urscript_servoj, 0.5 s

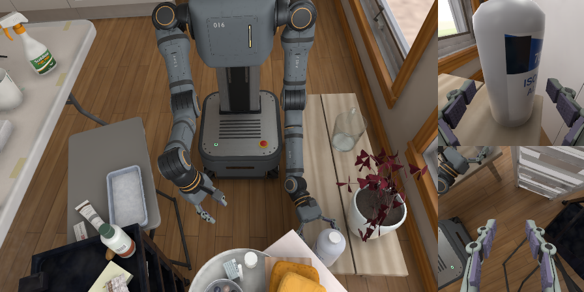R joints 52 -11 65 13 -107 136, 647 -50 292, 11 35 -93, 85 -53 -9, 48. L joints 17 0 47 -133 -28 -41, 676 295 71, 93 34 -11, 34 -94 0, 106. Torso joints 349. Camera 999 57 1107, -58 -11 -81, -5 99 -9
servoj([0.9110, -0.1884, 1.1260, 0.2328, -1.8634, 2.3718]) # right
rq_move(139) # right
servoj([0.2946, 0.0012, 0.8201, -2.3238, -0.4847, -0.7167]) # left
rq_move(0) # left
set_torso([0.349])

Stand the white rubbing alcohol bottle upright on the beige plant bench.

servoj([0.9112, -0.1885, 1.1250, 0.2321, -1.8623, 2.3717]) # right
servoj([-0.0998, -0.0445, 1.3514, -2.2534, -0.4077, -0.8610]) # left
